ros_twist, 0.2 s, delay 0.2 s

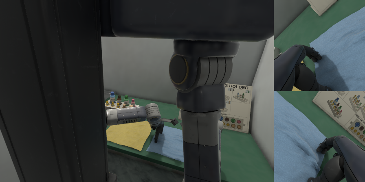R 400 -306 15, 2 0 -100, 100 -4 2, 68, tips 15 3 124, 24 85 125, 6 88 126, -10 40 66, -21 39 60. L 413 -95 15, 1 0 -100, -100 5 -1, 74, tips 15 -1 125, 23 -89 126, 6 -91 125, -10 -41 61, -21 -40 55. Base. Camera -259 -185 541, 88 30 -36, 33 -94 3

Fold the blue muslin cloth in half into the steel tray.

right_twist: {linear: {x: 0.002, y: 0.000, z: -0.001}, angular: {x: 0.00, y: 0.00, z: 0.00}}
right_gripper: {position: 0.061}
right_thumb: {thumb_x: 0.002, thumb_y: 0.018, thumb_z: 0.000}
right_index: {index_x: 0.000, index_y: -0.013, index_z: 0.000}
right_middle: {middle_x: 0.000, middle_y: 0.000, middle_z: 0.000}
right_ring: {ring_x: 0.000, ring_y: 0.000, ring_z: 0.000}
right_little: {little_x: 0.000, little_y: 0.000, little_z: 0.000}
left_twist: {linear: {x: 0.000, y: 0.000, z: 0.000}, angular: {x: 0.00, y: 0.00, z: 0.00}}
left_gripper: {position: 0.055}
left_thumb: {thumb_x: -0.004, thumb_y: -0.005, thumb_z: -0.004}
left_index: {index_x: 0.000, index_y: 0.000, index_z: 0.000}
left_middle: {middle_x: 0.000, middle_y: 0.000, middle_z: 0.000}
left_ring: {ring_x: 0.000, ring_y: -0.004, ring_z: -0.007}
left_little: {little_x: 0.000, little_y: 0.000, little_z: 0.000}
cmd_vel: {linear: {x: 0.000, y: 0.000}, angular: {z: 0.00}}
